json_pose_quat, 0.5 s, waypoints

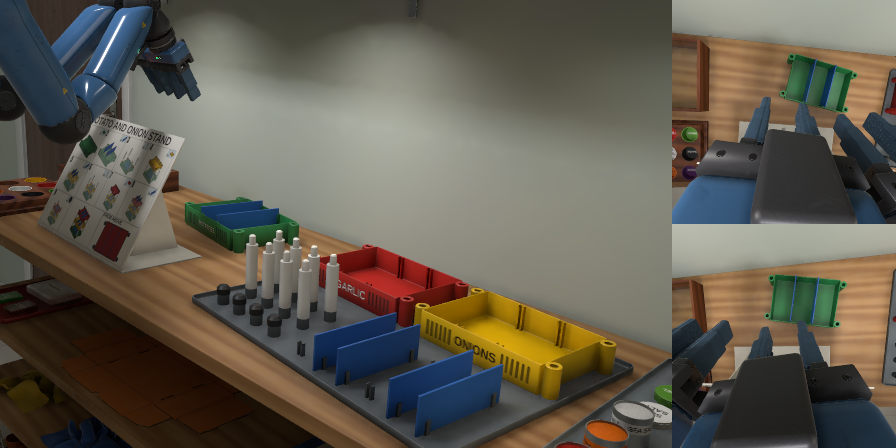R 609 -53 338, 53 5 -85, 10 -100 1, 38. L 622 55 338, 52 -7 -85, -11 -99 1, 38. Base. Camera -377 -1488 527, 70 67 -27, 70 -71 6
{"right": {"position": [0.609, -0.053, 0.338], "rotation": [0.011, -0.960, -0.048, -0.276], "gripper": 0.038}, "left": {"position": [0.622, 0.055, 0.338], "rotation": [0.019, 0.960, -0.053, 0.274], "gripper": 0.038}, "base": [0.000, 0.000, 0.000]}

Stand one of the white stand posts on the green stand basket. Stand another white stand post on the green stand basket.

{"right": {"position": [0.608, -0.055, 0.338], "rotation": [0.012, -0.960, -0.048, -0.276]}, "left": {"position": [0.621, 0.053, 0.338], "rotation": [0.018, 0.960, -0.053, 0.275]}, "base": [-0.024, -0.067, 0.002]}
